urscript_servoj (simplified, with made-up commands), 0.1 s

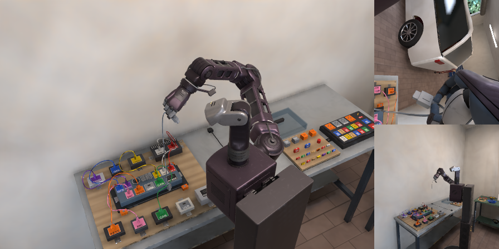R joints 109 32 -59 115 116 -69 -29, 347 48 530, 43 27 -86, -43 90 7, 0, tips 14 30 91, 16 44 92, 6 38 52, -9 36 47, -18 35 43. Torso joints 771. Base. Camera -472 539 1311, 62 -43 -65, -60 -80 -6
servoj([1.9111, 0.5667, -1.0304, 2.0019, 2.0240, -1.1986, -0.5130])
rq_move(255)
set_thumb([0.014, 0.030, 0.091])
set_index([0.016, 0.044, 0.092])
set_middle([0.006, 0.038, 0.052])
set_ring([-0.009, 0.036, 0.047])
set_little([-0.018, 0.035, 0.043])
set_torso([0.771])
set_base([0.000, 0.000, 0.0000])

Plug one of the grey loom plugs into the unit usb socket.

rq_move(254)
set_thumb([0.015, 0.037, 0.088])
set_index([0.017, 0.039, 0.089])
set_ring([-0.008, 0.035, 0.047])
set_base([-0.001, 0.060, 0.0635])
